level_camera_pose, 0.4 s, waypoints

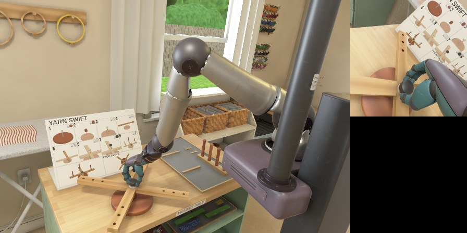R -110 601 840, 1 100 -1, -86 1 51, 24, tips 15 27 124, 24 67 125, 6 66 125, -10 42 56, -22 42 51. Camera 1479, 3 35 94, 100 -9 0
R473650460501600499414501551024t500500500i500500500m500500500r500500500l500500500

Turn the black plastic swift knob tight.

R473650460501600500500500600009t503528490i498487496m499486495
